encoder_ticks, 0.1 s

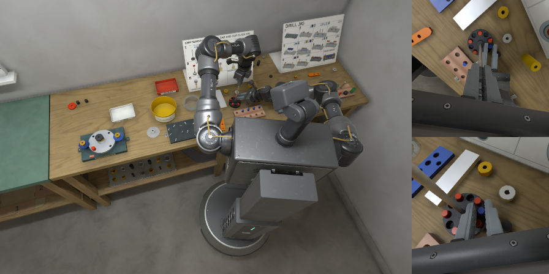R joints 77 11 -114 80 -12 -9 -94, 604 85 38, 32 69 -65, 91 -42 0, 16. L joints 108 9 -114 81 -72 21 42, 579 103 196, 0 0 -100, 86 -51 0, 7. Torso joints 746. Base. Camera -361 281 1244, 48 -1 -88, 7 -100 4
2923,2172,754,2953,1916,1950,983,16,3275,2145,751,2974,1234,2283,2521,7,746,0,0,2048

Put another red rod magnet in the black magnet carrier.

2936,2181,759,2975,1906,1942,992,26,3276,2146,751,2975,1233,2283,2522,0,746,0,0,2048
